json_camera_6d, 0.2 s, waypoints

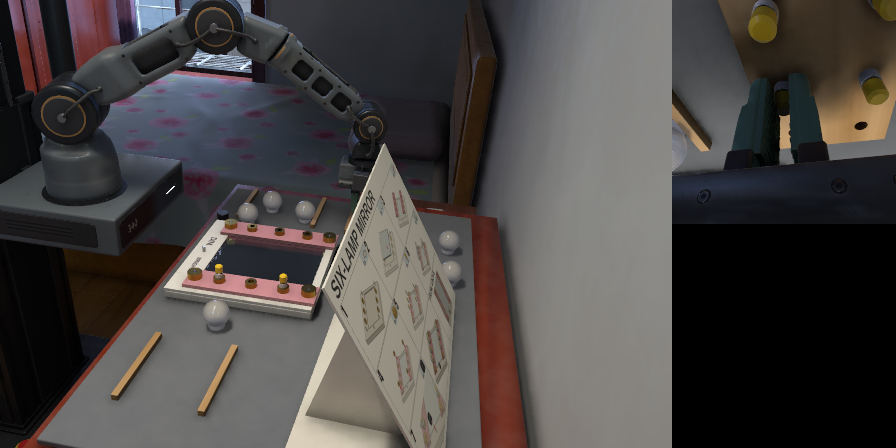R 52 -36 1255, -7 88 47, 98 14 -13, 11. Base. Camera 599, 6 -88 -47
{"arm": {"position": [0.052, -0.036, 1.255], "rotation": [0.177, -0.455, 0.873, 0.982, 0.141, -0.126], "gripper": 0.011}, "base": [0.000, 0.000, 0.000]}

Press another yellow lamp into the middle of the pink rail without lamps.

{"arm": {"position": [0.052, -0.036, 1.255], "rotation": [0.177, -0.457, 0.872, 0.982, 0.141, -0.126], "gripper": 0.006}, "base": [0.000, 0.000, 0.000]}
